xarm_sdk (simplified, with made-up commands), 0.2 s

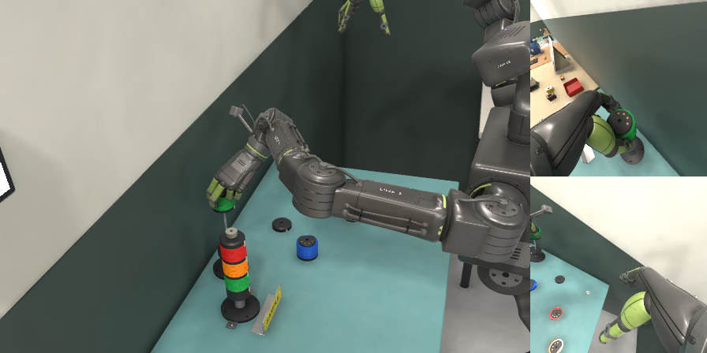R 442 -277 1336, 0 0 -100, 100 0 0, 96, tips 15 -12 123, 21 106 124, 4 106 125, -13 107 122, -28 104 102. L 657 145 1037, 40 -8 -91, -21 -98 0, 50, tips 15 -13 124, 23 -78 125, 6 -78 125, -10 -43 56, -22 -42 51. Base. Camera 20 1106 1798, 40 -75 -53, -90 -44 -6
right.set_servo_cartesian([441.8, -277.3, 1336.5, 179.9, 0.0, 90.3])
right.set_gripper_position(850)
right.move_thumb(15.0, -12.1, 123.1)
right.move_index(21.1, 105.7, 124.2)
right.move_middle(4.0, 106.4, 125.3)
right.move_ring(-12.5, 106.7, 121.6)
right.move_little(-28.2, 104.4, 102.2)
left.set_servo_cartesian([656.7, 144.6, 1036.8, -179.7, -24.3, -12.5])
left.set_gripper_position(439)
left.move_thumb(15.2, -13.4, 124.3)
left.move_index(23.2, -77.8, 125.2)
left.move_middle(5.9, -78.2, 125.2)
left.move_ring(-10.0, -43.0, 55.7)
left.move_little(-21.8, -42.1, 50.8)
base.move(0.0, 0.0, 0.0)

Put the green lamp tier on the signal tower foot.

right.set_servo_cartesian([442.4, -277.8, 1336.1, 179.9, 0.0, 90.3])
right.move_thumb(14.9, -12.0, 123.1)
right.move_index(21.1, 105.6, 124.3)
right.move_ring(-12.6, 106.7, 121.6)
left.set_servo_cartesian([657.1, 144.0, 1000.7, -179.7, -24.3, -12.5])
left.set_gripper_position(309)
left.move_thumb(17.4, -43.3, 118.0)
left.move_index(22.5, -63.7, 123.2)
left.move_middle(6.2, -64.0, 122.0)
left.move_ring(-10.1, -43.2, 55.6)
left.move_little(-21.1, -41.3, 51.6)
base.move(-0.2, -0.2, 0.0)
